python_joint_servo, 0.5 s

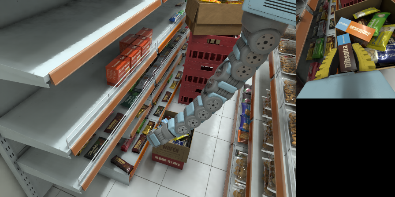R joints -44 8 -2 5 -59 -25 -44, 482 73 284, 43 -69 -58, -85 -53 0, 36. Torso joints 26. Base. Camera -211 831 1411, 57 -52 -63, -64 -77 4
arm.servo_j([-0.769, 0.133, -0.038, 0.095, -1.028, -0.444, -0.765])
arm.gripper.move(0.036)
torso.move(0.026)
base.move(0.000, 0.000, 0.000)

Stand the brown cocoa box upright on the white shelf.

arm.servo_j([-0.727, 0.066, -0.068, 0.223, -1.063, -0.498, -1.039])
arm.gripper.move(0.005)
